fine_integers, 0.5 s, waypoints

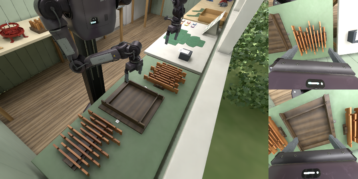R 370 71 240, 0 0 -100, 0 100 0, 110. L 332 512 342, 0 -1 -100, 2 100 -1, 110. Base. Camera 854 -427 850, -47 50 -73, 69 72 5
36954,7128,24040,0,-31390,32,11000,33187,51212,34200,338,31408,-122,11000,0,0,0

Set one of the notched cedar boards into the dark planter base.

36900,7126,24064,1,-31401,31,11000,32781,51607,27954,8791,29562,-1386,11000,15,10,-2
